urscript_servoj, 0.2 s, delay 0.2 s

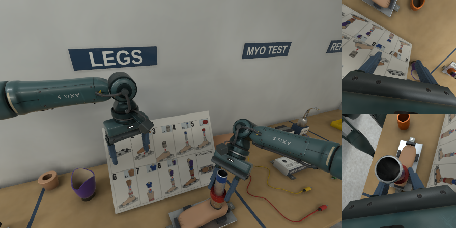R joints 83 21 -98 64 -58 88 -107, 473 -71 118, -47 30 -83, 55 84 -1, 47. L joints 106 46 -101 102 -79 90 -79, 460 205 238, -1 1 -100, -71 70 1, 88. Torso joints 394. Base. Camera 119 17 570, 87 16 -47, 19 -98 0
servoj([1.4570, 0.3694, -1.7068, 1.1238, -1.0183, 1.5292, -1.8707]) # right
rq_move(146) # right
servoj([1.8496, 0.7964, -1.7545, 1.7772, -1.3798, 1.5622, -1.3863]) # left
rq_move(51) # left
set_torso([0.394])
set_base([0.000, 0.000, 0.0000])

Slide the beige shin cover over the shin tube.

servoj([1.4544, 0.4999, -1.7003, 1.3050, -1.0245, 1.3353, -1.5680]) # right
rq_move(169) # right
servoj([1.8505, 0.7949, -1.7542, 1.7783, -1.3795, 1.5629, -1.3836]) # left
set_base([0.000, 0.000, 0.0003])
